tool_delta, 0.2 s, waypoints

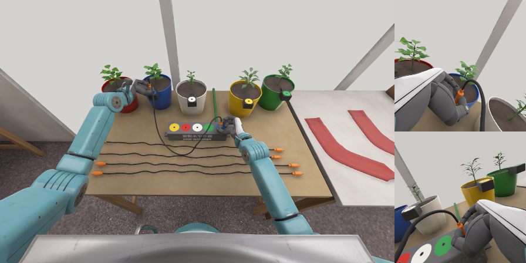R 96 516 417, -73 48 48, 54 -3 84, 2, tips 18 35 105, 19 58 107, 6 45 62. L -196 427 551, 76 47 45, 52 -4 -85, 2, tips 19 -35 105, 18 -58 107, 6 -45 63. Base. Head 0 54. Camera 592, 0 81 59, 100 0 0

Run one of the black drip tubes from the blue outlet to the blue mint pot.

R496500501500499501498t499514493i504483489m500499501 L492499504513499495498t501484492i504516489m500500500 B500500500
